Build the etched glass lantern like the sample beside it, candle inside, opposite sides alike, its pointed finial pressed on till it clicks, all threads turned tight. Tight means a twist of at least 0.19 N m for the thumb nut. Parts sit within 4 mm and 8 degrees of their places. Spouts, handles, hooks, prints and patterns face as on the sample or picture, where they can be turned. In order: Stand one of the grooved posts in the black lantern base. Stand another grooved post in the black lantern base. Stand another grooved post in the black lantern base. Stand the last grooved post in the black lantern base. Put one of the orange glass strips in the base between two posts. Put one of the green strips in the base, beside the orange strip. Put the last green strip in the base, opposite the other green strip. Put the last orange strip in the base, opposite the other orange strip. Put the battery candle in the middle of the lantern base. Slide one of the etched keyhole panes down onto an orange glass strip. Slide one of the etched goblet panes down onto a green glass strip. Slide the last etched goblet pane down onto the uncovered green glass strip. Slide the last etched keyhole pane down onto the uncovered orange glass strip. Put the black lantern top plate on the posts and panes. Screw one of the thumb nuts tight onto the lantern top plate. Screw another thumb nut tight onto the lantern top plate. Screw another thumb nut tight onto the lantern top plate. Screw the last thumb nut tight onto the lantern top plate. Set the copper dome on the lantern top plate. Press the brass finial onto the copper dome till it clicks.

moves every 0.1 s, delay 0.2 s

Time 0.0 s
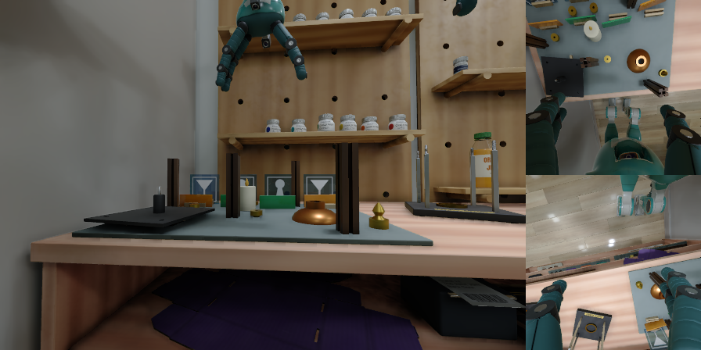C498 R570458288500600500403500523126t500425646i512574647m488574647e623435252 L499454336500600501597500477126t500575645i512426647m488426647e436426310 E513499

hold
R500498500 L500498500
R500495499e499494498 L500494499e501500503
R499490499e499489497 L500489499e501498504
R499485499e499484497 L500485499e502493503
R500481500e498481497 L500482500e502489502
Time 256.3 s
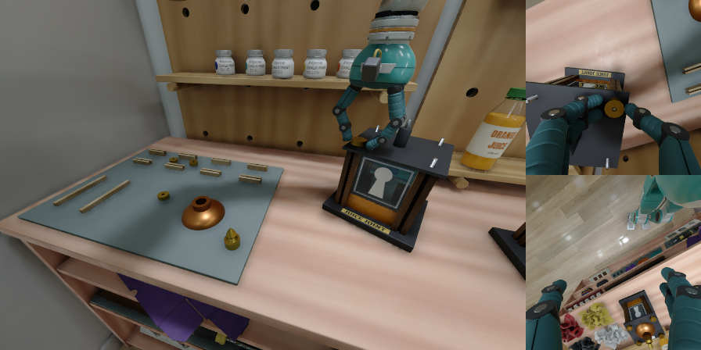C532 R586484197500600500429500571126t500425646i512574647m488574647e588439124 L545533338500600502413499549026t500523645i512479646m488479646e471475330 E545532

L500500500500491500500t500501500i500505500m500505500
L500500500500503500500i500499500m500505500
L500500500500519500500t500496499i500502499m500502499
L500500500500532500500t500489497i500507497m500506497
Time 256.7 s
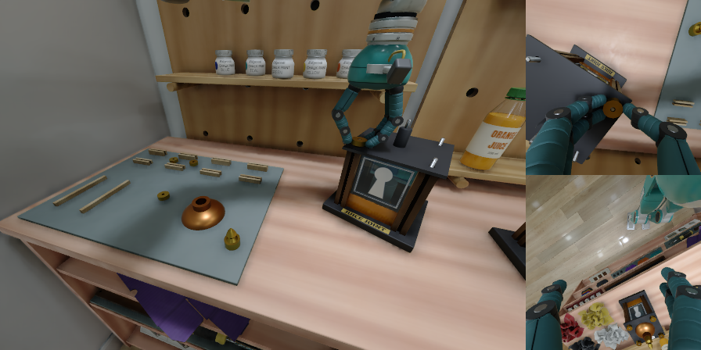C532 R586484197500600500429500571126t500425646i512574647m488574647e588439124 L545533338500600501402500522022t500522645i512483647m488483647e471475330 E545532

L500500500500544500500t500488496i500509497m500507497
L500499500499552500500t500491497i500507498m500506498
L500499500500556500500t500491497i500508498m500507498
L500499500500556500500
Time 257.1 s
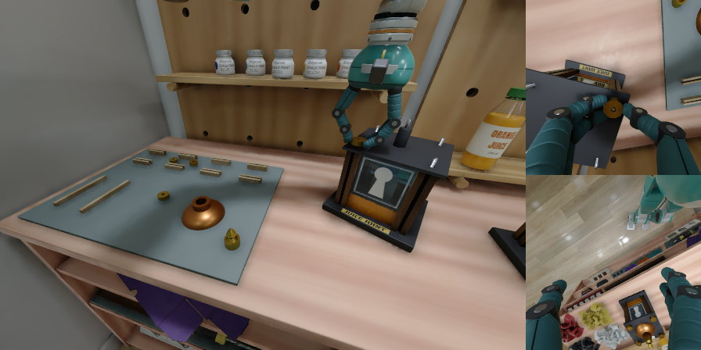C532 R586484197500600499429500571126t500425646i512574647m488574647e588439124 L545533338500600501426499567018t500519645i512484646m488485646e471474330 E545532

L500499500500556500500i500508497
L500500500500556500500t500490497m500507497
L500499500500556500500
L500499500500556500500t500490496i500508497m500508497
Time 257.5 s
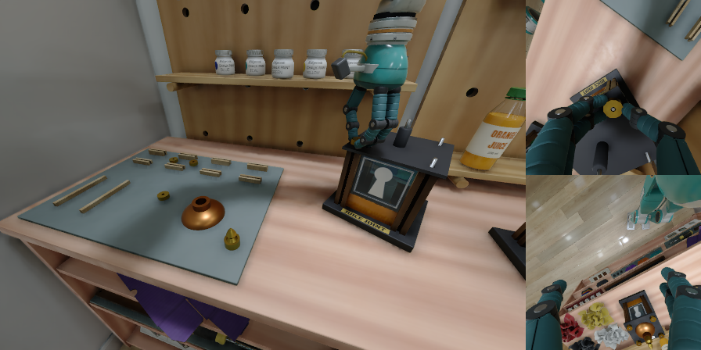C532 R586484197500600500429500571126t500425646i512574647m488574647e587439124 L545533338500600501499499600018t500519645i512484646m488485646e471474330 E545532

L500499500500556500500t500489496
L500499500500556500500
L500499500500556500500t500489496i500509497
L500499500500556500500
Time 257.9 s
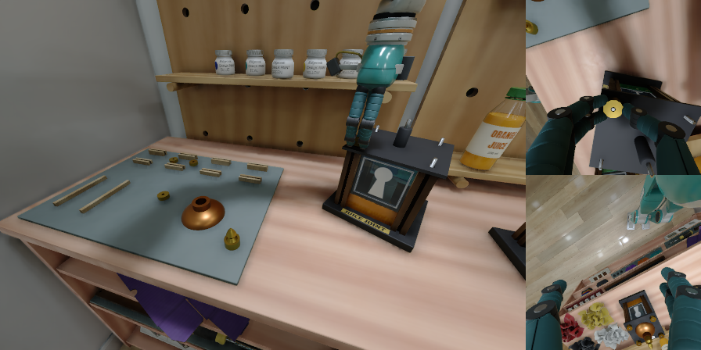C532 R586484197500600500429500571126t500425646i512574647m488574647e587439124 L545533338500600501573499569017t500519645i512484646m488485646e471473331 E545532

L499499500500556500500t500488496m500509497
L499499500500556500500t500488495
L500499500500555500500t500487495i500510496
L500499500500555500500
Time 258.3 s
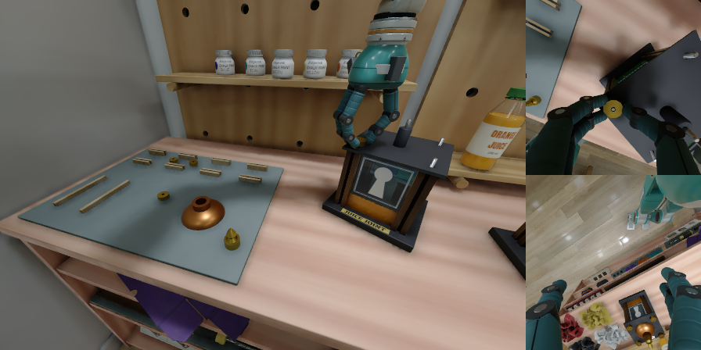C532 R586484197500600500429500571126t500425646i512574647m488574647e587439124 L545533338500600501600500493017t500519645i512485646m488486646e471473331 E545532

L500499500500556500500m500509496
L500499500500556500500t500486495
L500499500500556500500t500486494m500510496
L500499500500556500500i500511496
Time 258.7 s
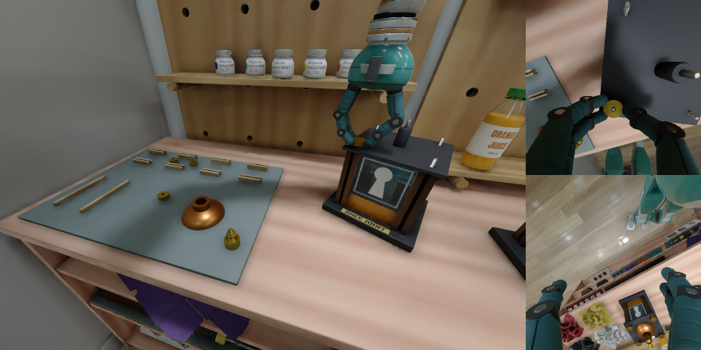C532 R586484197500600500429500571126t500425646i512574647m488574647e587439124 L545533338500600501563501423017t500519645i512485646m488486646e471472331 E545532

L500499500500556500500
L500499500500556500500
L500499500500556500500
L500499500500556500500
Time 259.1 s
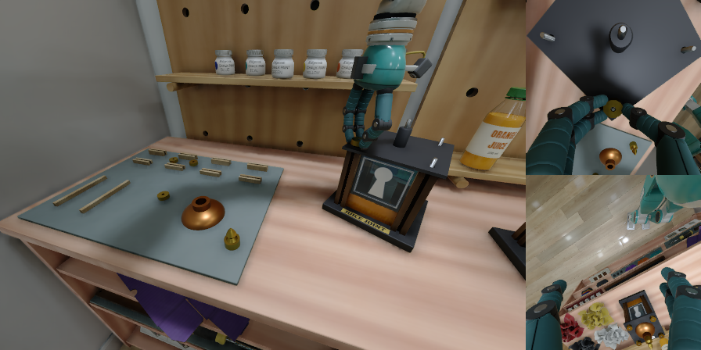C532 R586484197500600500429500571126t500425646i512574647m488574647e587439124 L545533338500600501486501401017t500519645i512485646m488486646e471472331 E545532

L500499500500556500500
L500499500500554500500t500490496i500508497m500507497
L500499500500547500500t500497499i500502499m500502499
L500499500500537500500t500501500i500499500m500499500
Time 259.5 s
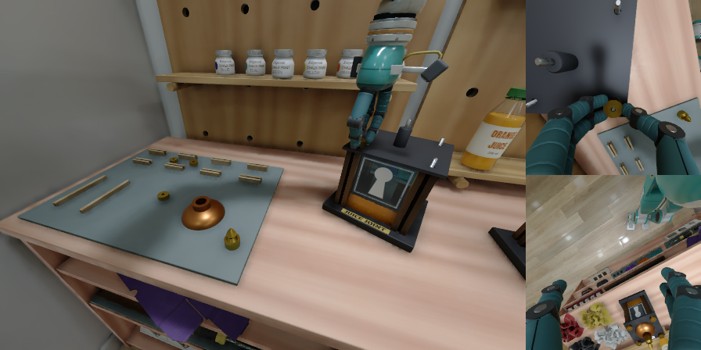C532 R586484197500600500429500571126t500425646i512574647m488574647e587439124 L545534338500600501418501442017t500519645i512485646m488485646e471472331 E545532

L500499500500521500500t500502500i500498500m500498500
Lt500503500i500497500m500497500
Lt500504500i500495500m500495500
Lt500505500i500493500m500492500
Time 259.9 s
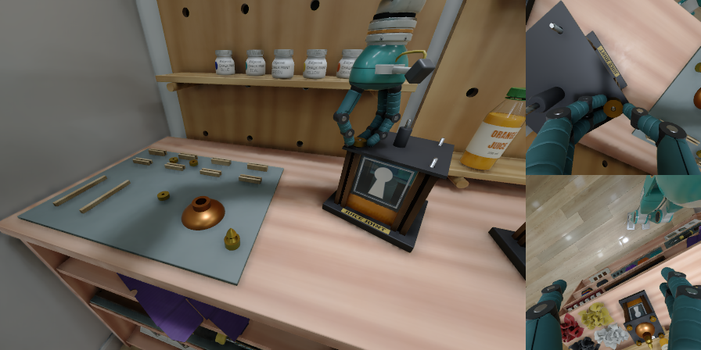C532 R586484197500600500429500571126t500425646i512574647m488574647e587439124 L545533338501600501401501483021t500522645i512482646m488483646e471471331 E545532

Lt500503500
hold
L500500500500492500500
L500500500500478500500
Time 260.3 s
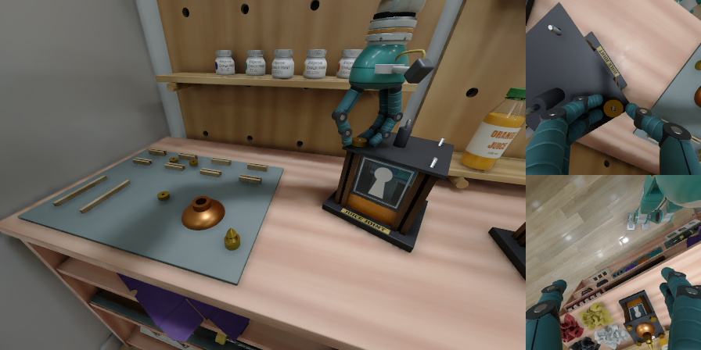C532 R586484197500600499429500571126t500425646i512574647m488574647e588439124 L545533338501600501401501483033t500526645i512476646m488476646e471471331 E545532

L500500500500464500500
L500500500500454500500
L500500500500448500500
L500500500500447500500
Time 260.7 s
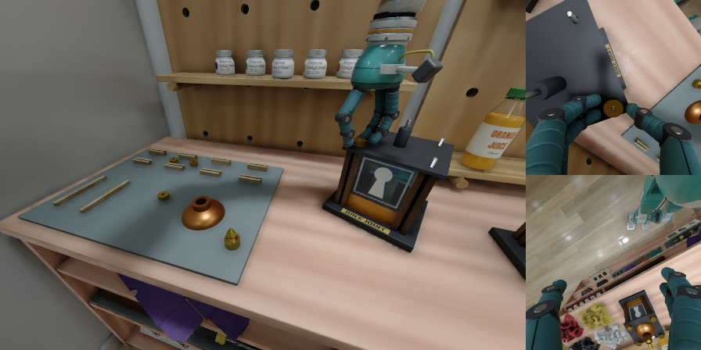C532 R586484197500600499429500571126t500425646i512574647m488574647e588439124 L545533338500600501415501447034t500526645i512475646m488475646e471472331 E545532

L500500500500447500500
L500500500500446500500
L500500500500446500500
L500500500500447500500
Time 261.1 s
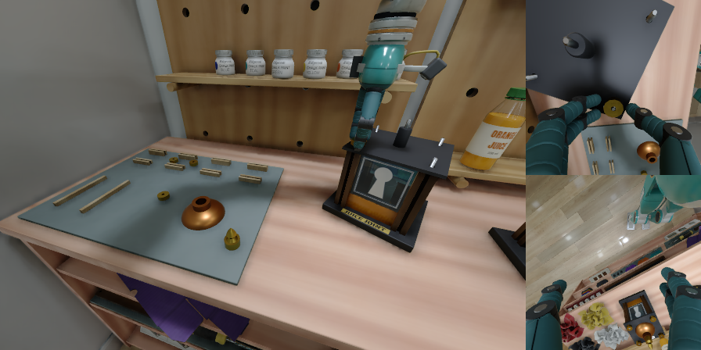C532 R586484197500600500429500571126t500425646i512574647m488574647e588439124 L545533338500600501477501403034t500526645i512475646m488475646e471472331 E545532

L500500500500447500500
L500500500500447500500
L500500500500447500500
L500500499500446500500
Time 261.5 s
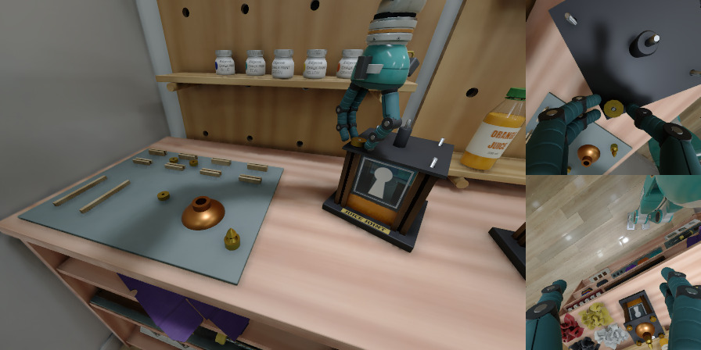C532 R586484197500600500429500571126t500425646i512574647m488574647e588439124 L545533338500600501553501415034t500526645i512475646m488475646e471473331 E545532

L500499499500446500500
L500499500500447500500
L500500500501447500500
L500500500501447500500
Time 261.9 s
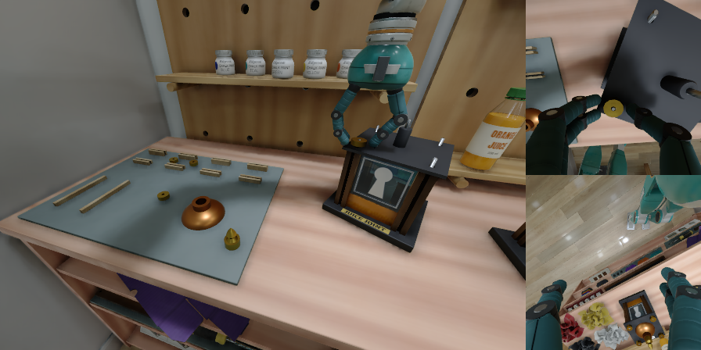C532 R586484197500600500429500571126t500425646i512574647m488574647e588439124 L545533338500600501597500478034t500526645i512475646m488475646e471473331 E545532

L500500500500447500500
L500500500500446500500
L500500500500446500500e500498500
L500500500500447500500
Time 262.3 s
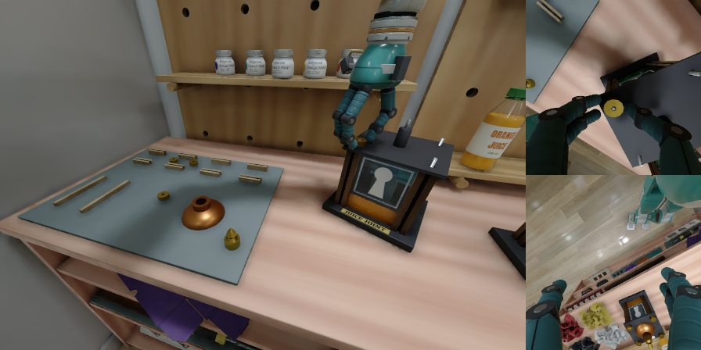C532 R586484197500600500429500571126t500425646i512574647m488574647e588439124 L545533338500600501585499553034t500526645i512475646m488475646e471474330 E545532

L500500500500447500500
L500500500500447500500
L500500500500446500500
L500500500500446500500
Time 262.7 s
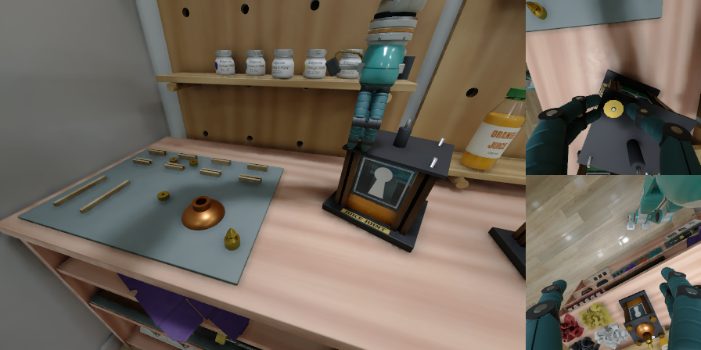C532 R586484197500600500429500571126t500425646i512574647m488574647e588439124 L545533338500600501523499597034t500526645i512475646m488475646e471474330 E545532

L500500500500447500500
L500500500500447500500
L500500500500447500500t500496500i500504500m500504500
L500500500500446500500
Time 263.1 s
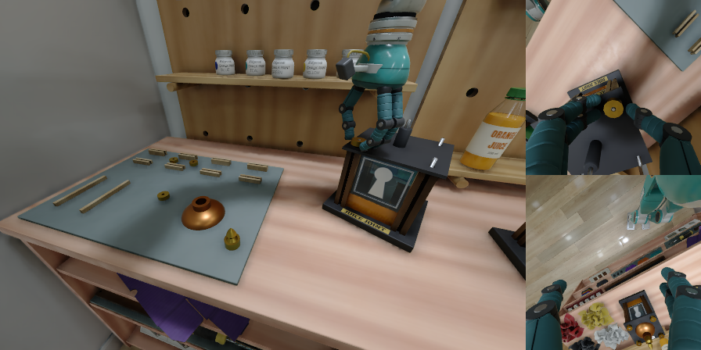C532 R586484197500600500429500571126t500425646i512574647m488574647e588439124 L545533338500600501447499585034t500526645i512475646m488475646e471474330 E545532

L500500500500454500500t500496500i500504500m500504500
L500501499500468500500t500496500i500504500m500504500
L500501499500483500500t500496500i500504500m500504500
L500500499500495500500t500501500i500504500m500504500
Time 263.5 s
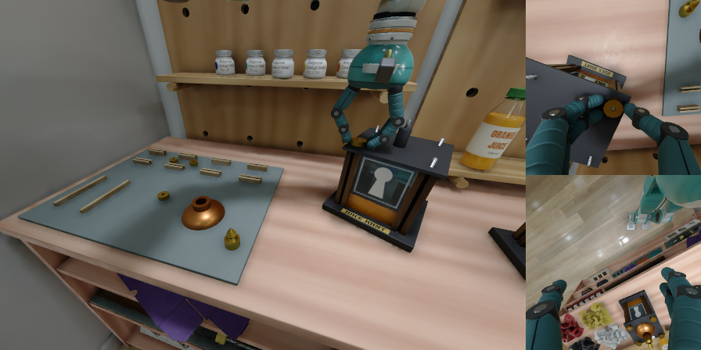C532 R586484197500600500429500571126t500425646i512574647m488574647e588439124 L545533338500600501405500530026t500522645i512479646m488479646e471475330 E545532

L500500500500509500500i500504500m500504500
L500500500500524500500i500504500m500499500
L500500500500538500500i500505500m500499500
L500500500500548500500t500494499i500504499m500504499
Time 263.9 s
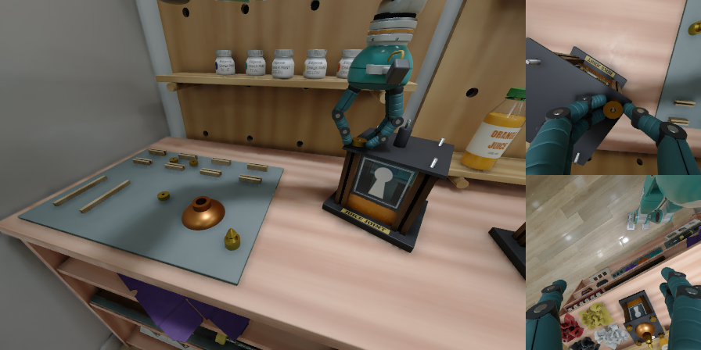C532 R586484197500600500429500571126t500425646i512574647m488574647e588439124 L545534337500600501403500526022t500522645i512483646m488482646e471475330 E545532

L500500501500553500500t500484494i500511495m500513495
L500500501500555500500t500474488i500518491m500521491
L500500500500556500500t500478490i500516493m500518493
L501499500500556500500t500480492i500514494m500517494
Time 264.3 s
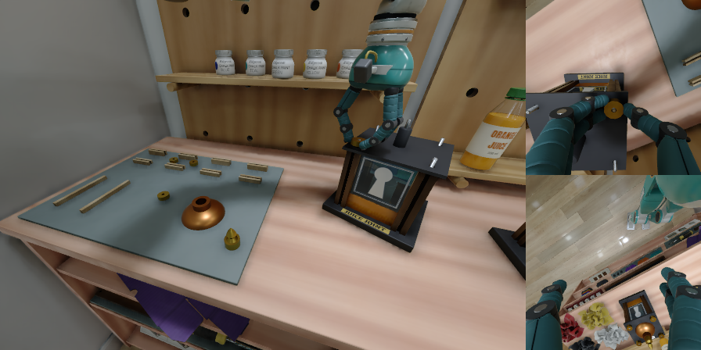C532 R586484197500600500429500571126t500425646i512574647m488574647e588439124 L545534338500600501448499585017t500520645i512487646m488484646e471474330 E545532

L501499500500556500500m500516494
L501499499500556499500
L501499499500551499500t500477490i500516493m500518493
L501499499500544500500t500474487i500519491m500521491
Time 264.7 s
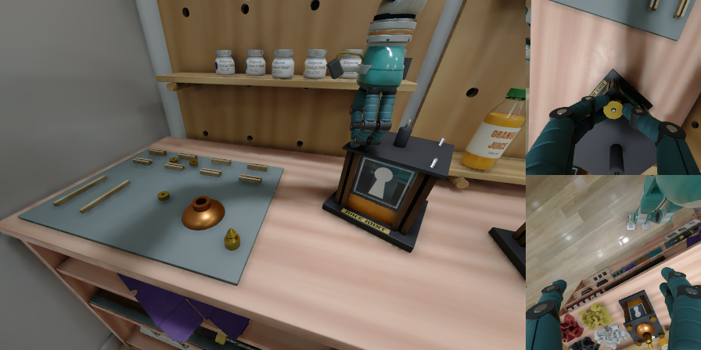C532 R586484197500600500429500571126t500425646i512574647m488574647e588439124 L545534338500600501527499596016t500519644i512487645m488485646e471474331 E545532

L501499499500531500500t500472485i500521490m500523490
L501499499500514500500
hold
Lt500473486
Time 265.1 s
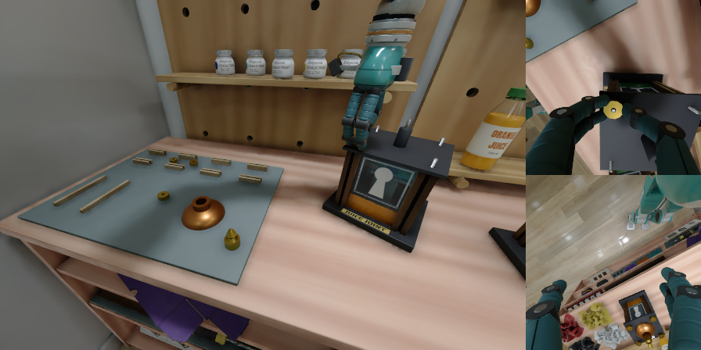C532 R586484197500600500429500571126t500425646i512574647m488574647e588439124 L545534338500600501573499568015t500519644i512487645m488485646e471473331 E545532

L500499498500500500500
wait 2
L501499498500508500500
L501499498500516500500
L500499498500521500500
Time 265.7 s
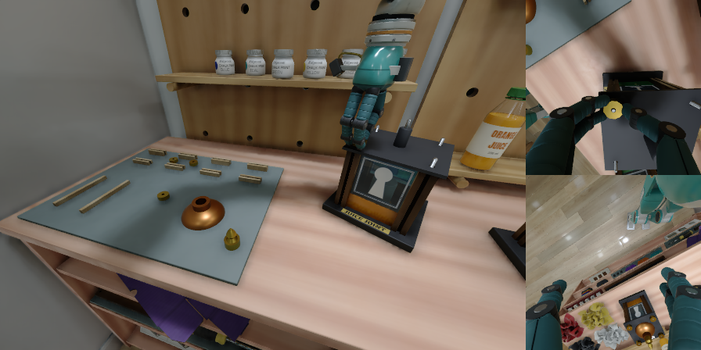C532 R586484197500600500429500571126t500425646i512574647m488574647e587439124 L545534338500600501577499564015t500519644i512487645m488485646e471473330 E545532

L500499498500525500500
L500499498500531500500
L500499498500536500500
L500499498500534500500
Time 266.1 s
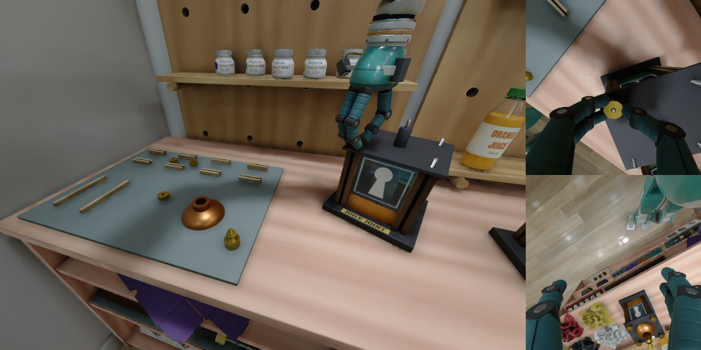C532 R586484197500600499429500571126t500425646i512574647m488574647e587439124 L545534338500600501595499532015t500519644i512487645m488485646e471473330 E545532

L500499498500527500500
L500499498500516500500
hold
hold
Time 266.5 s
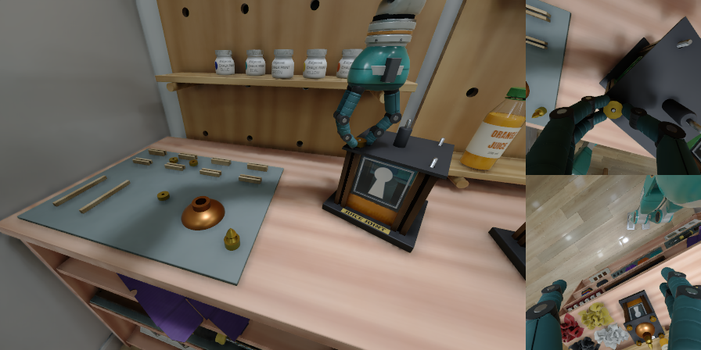C532 R586484197500600499429500571126t500425646i512574647m488574647e587439124 L545534338500600501600500494015t500519644i512487645m488485646e471473330 E545532

hold
hold
L500499498499508500500
L500499498499517500500
L500499498500524500500
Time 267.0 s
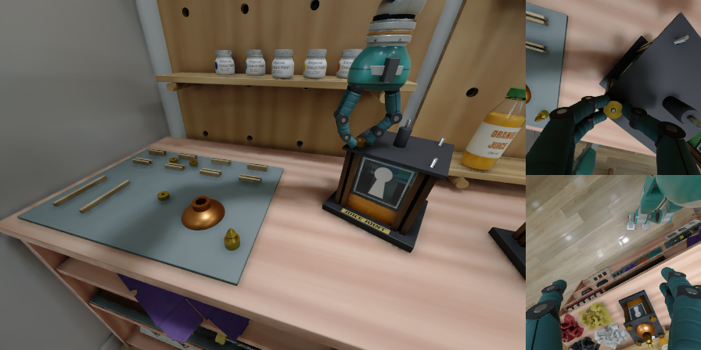C532 R586484197500600499429500571126t500425646i512574647m488574647e587439124 L545534338500600501599500489015t500519644i512487645m488485646e471473330 E545532

L500499498500528500500
L500499498500530500500
L499500498500529500500
L499500498500519500500
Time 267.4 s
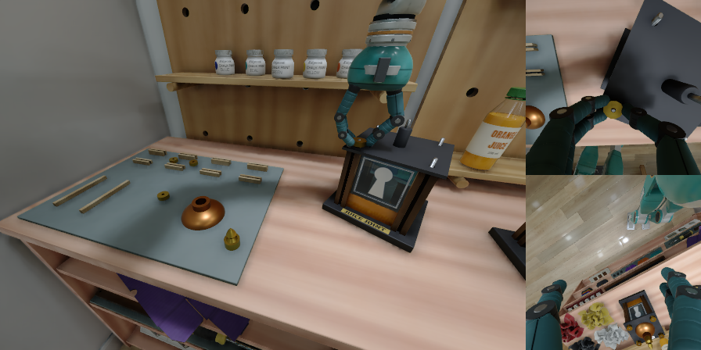C532 R586484197500600499429500571126t500425646i512574647m488574647e587439124 L545534338500600501588500453015t500519644i512487646m488485646e471473330 E545532

hold
hold
hold
Lm500524489
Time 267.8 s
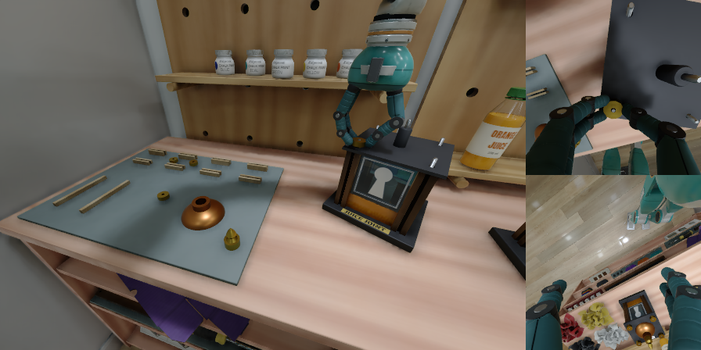C532 R586484197500600499429500571126t500425646i512574647m488574647e587439124 L545534338500600501580501440016t500519644i512487646m488485646e471473330 E545532

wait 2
L499499498t500485494i500511496m500513495
L499499498499499500500t500499500i500501500m500501500
Lt500501500i500499500m500499500
L499499499500498500500t500502500i500498500m500498500
Lt500503499i500497499m500497499
L500500499t500508500i500490500m500490500
Lt500508500i500488500
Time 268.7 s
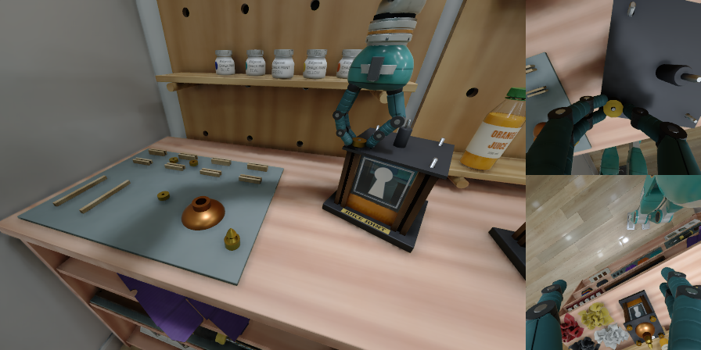C532 R586484197500600500429500571126t500425646i512574647m488574647e588439124 L545533338500600501581500442022t500522645i512484646m488482646e471472331 E545532

L500500500t500504501i500491501
L500499500i500496500
L500494500m500499500
L499487501500499500500
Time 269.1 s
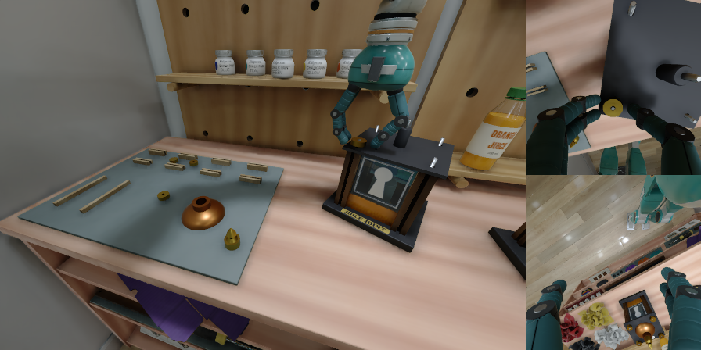C532 R586484197500600500429500571126t500425646i512574647m488574647e588439124 L545533338500600501581500442038t500529645i512473647m488474646e471472331 E545532

L493480504500493500500
L486478508500486500500
L475486513500475500500
L465497516500465500500
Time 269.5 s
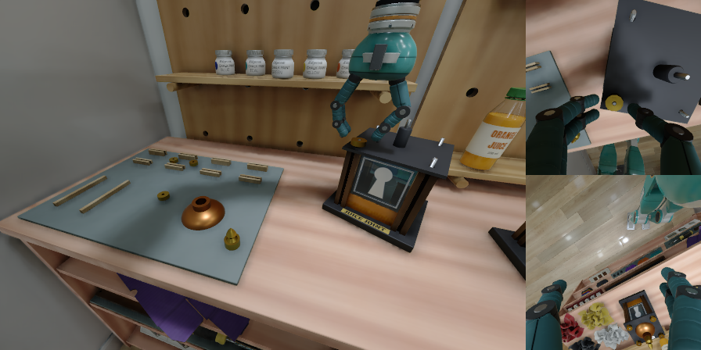C532 R586484197500600500429500571126t500425646i512574647m488574647e587439124 L543527339500600501585500448038t500528645i512473646m488473646e468469332 E545532

L461503519500460501500
L461504519499460501500
L461505519499460500500
L461507519500460500500
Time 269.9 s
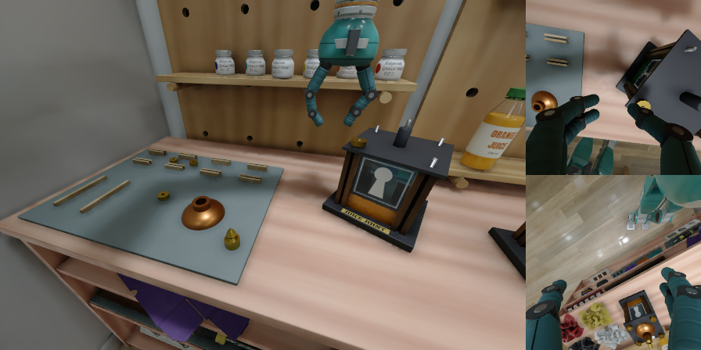C532 R586484197500600500429500571126t500425646i512574647m488574647e587439124 L529526346500600501600500496038t500528645i512473646m488473646e453468335 E545532

L461508519500460501500
L461509519500460501500
L461510519500459501500
L461511520500459500500e470495497
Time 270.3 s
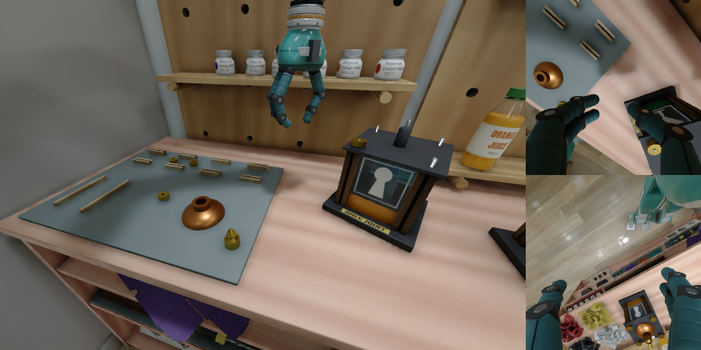C532 R586484197500600500429500571126t500425646i512574647m488574647e588439124 L512529354500600500585500553038t500528645i512473646m488473646e438467335 E545532

L461512519500460500500
L460514519500460501500
L460515519500460501500
L461516519500460500500
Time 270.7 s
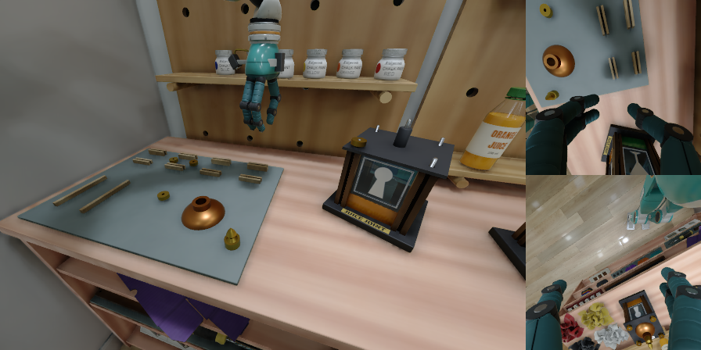C532 R586484197500600500429500571126t500425646i512574647m488574647e588439124 L495534362500600500540500592038t500528645i512473646m488473646e425466334 E545532

L461518519500460500500
L461519519500459501500
L461520519500459501500
L461521519500460500500
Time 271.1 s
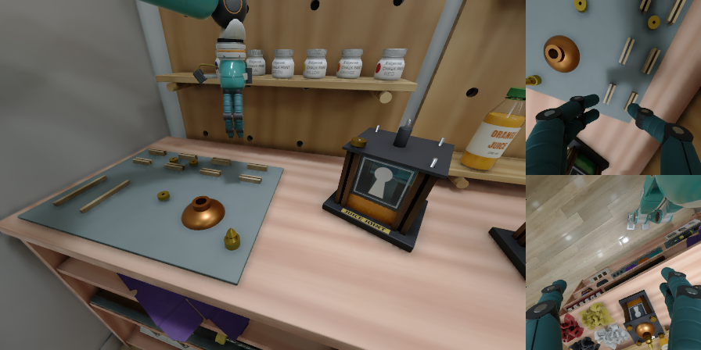C532 R586484197500600500429500571126t500425646i512574647m488574647e587439124 L480540369500600500489500599038t500528645i512473646m488473646e418466331 E545532

L460523519501460500500
L460524520501460501500
L461525519500460501500
L462525519500461500500
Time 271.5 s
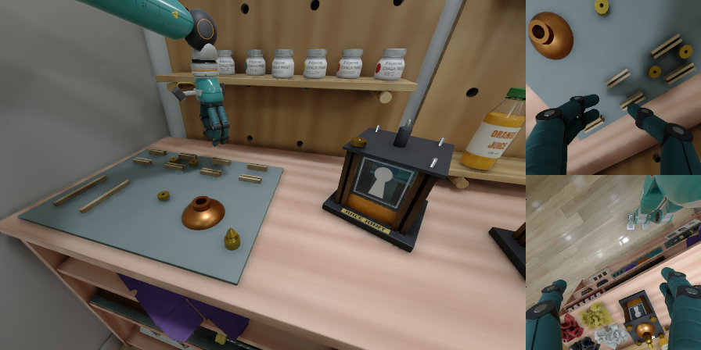C532 R586484197500600500429500571126t500425646i512574647m488574647e588439124 L463549377500600500435500576038t500528645i512473646m488473646e411467329 E545532

L466522516501466500500
L472519513501472501500
L482515509500481501500
L491512505500490500500
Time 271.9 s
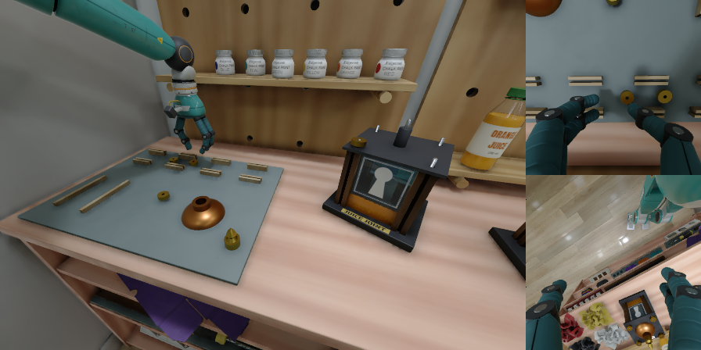C532 R586484197500600500429500571126t500425646i512574647m488574647e588439124 L447559385500600500404500529038t500528645i512473646m488473647e409471328 E545532

L497506502
L499502500500499500500
hold
hold
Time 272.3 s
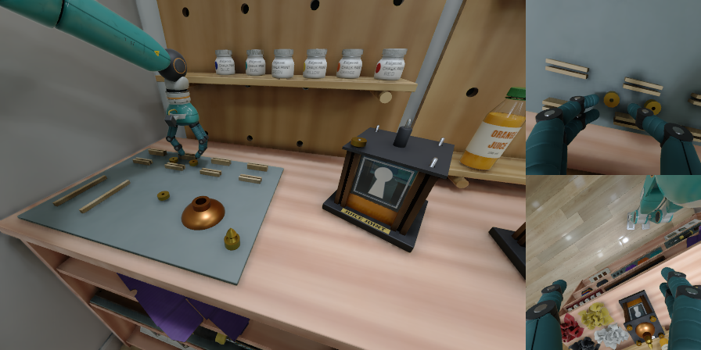C532 R586484197500600500429500571126t500425646i512574647m488574647e588439124 L442564387500600500401500510038t500528645i512473646m488473646e410474328 E545532

hold
hold
hold
L501500500
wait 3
